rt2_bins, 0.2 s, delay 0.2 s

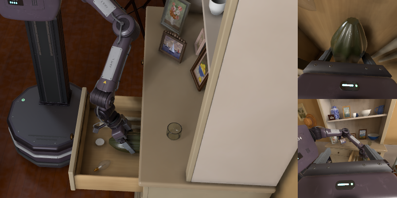R 475 -26 1238, -32 95 -7, 95 32 -2, 110. L 544 478 766, 17 56 -81, -98 0 -21, 85. Camera 1595 482 2270, -65 3 -76, -2 100 6

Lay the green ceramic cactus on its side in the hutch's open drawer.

0 128 128 128 128 128 128 0 128 128 128 128 128 128 10
